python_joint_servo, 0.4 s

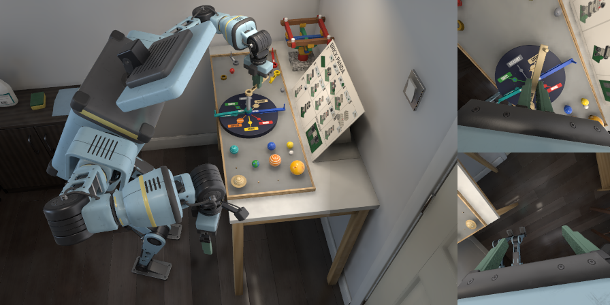R joints 12 124 32 102 123 -91 28, 445 -400 321, 0 0 -100, 0 -100 0, 110. L joints 113 70 -74 111 -90 99 102, 462 378 151, -1 0 -100, 88 -48 -1, 11. Torso joints 354. Base. Camera 606 -919 1299, -13 62 -77, 98 18 -3
right.servo_j([0.209, 2.158, 0.556, 1.787, 2.144, -1.597, 0.482])
right.gripper.move(0.110)
left.servo_j([1.965, 1.220, -1.295, 1.944, -1.562, 1.725, 1.788])
left.gripper.move(0.011)
torso.move(0.354)
base.move(0.000, 0.000, 0.000)

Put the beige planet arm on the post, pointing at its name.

left.servo_j([1.946, 1.224, -1.301, 1.946, -1.576, 1.705, 1.794])
left.gripper.move(0.008)
